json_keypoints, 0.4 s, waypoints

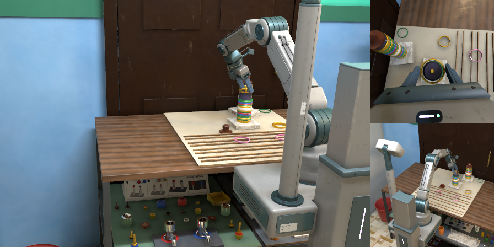R 693 -22 188, 10 -49 -86, -98 -18 -1, 65. Base. Camera -997 682 599, 92 -23 -31, -23 -97 3
{"arm": {"points": [681.1, 37.1, 292.0, 735.0, -14.5, 188.8, 651.1, -30.0, 188.0]}, "base": [0.0, 0.0, 0.000]}

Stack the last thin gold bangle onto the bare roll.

{"arm": {"points": [681.0, 37.2, 263.6, 731.1, -15.1, 160.3, 654.8, -29.2, 159.6]}}
